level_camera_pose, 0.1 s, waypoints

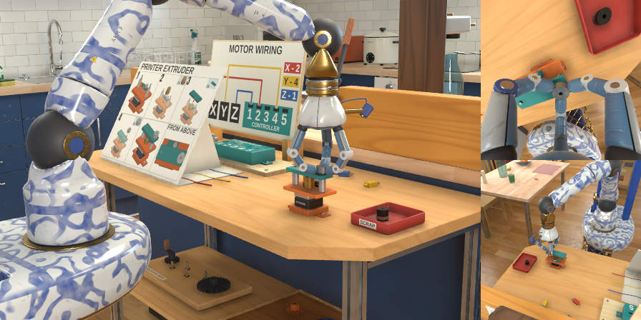R 148 289 1161, 0 100 0, -31 0 -95, 23, tips 0 -20 133, 17 10 133, -16 9 133. Base. Camera 375, -1 22 98, 100 3 0
R537572540500600500469500405023t500500500i500500500m500500500 B500500500

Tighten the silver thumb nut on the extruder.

R537572540500600500469500405021t500498500i500500499m503498500 B500499500
